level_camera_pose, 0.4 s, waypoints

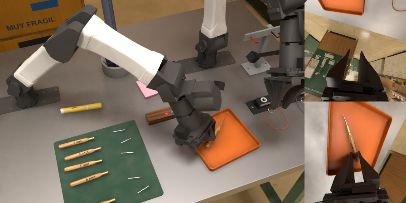R 151 748 509, 38 90 -20, 72 -43 -54, 18. L 299 605 501, 2 75 -66, 96 17 23, 29. Camera 767, -1 76 65, 100 1 0
R538687377538590480572457446018 L575651375502575434596517523029

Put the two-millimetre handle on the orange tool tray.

R535681378536591480574460445026 L575651375503575434596517523029
